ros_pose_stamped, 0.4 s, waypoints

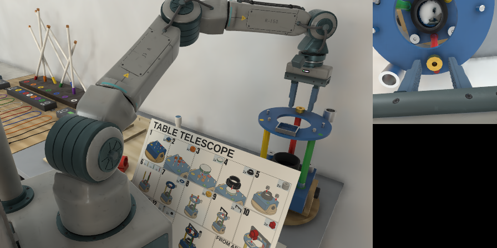R 656 -97 297, -1 1 -100, -23 97 1, 43. Base. Camera -87 -481 619, 56 69 -45, 78 -63 1
pose: {position: {x: 0.6565, y: -0.0971, z: 0.2965}, orientation: {x: 0.114, y: -0.994, z: -0.003, w: 0.003}}
gripper: {position: 0.0431}
base: {forward: 0.0000, left: 0.0000, turn_left: 0.000}

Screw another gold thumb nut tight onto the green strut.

pose: {position: {x: 0.6282, y: -0.0345, z: 0.3155}, orientation: {x: 0.194, y: -0.981, z: -0.003, w: 0.003}}
